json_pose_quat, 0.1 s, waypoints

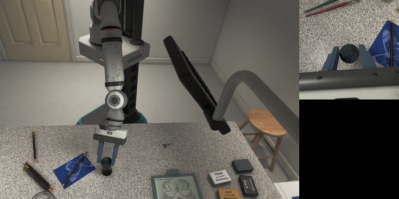R 566 560 822, 53 28 -80, 47 -88 1, 41. Camera 869 914 1481, -66 -43 -62, -61 79 10
{"arm": {"position": [0.566, 0.560, 0.822], "rotation": [0.074, -0.920, -0.233, -0.305], "gripper": 0.041}}

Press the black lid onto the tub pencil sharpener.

{"arm": {"position": [0.566, 0.560, 0.821], "rotation": [0.074, -0.921, -0.238, -0.299], "gripper": 0.060}}
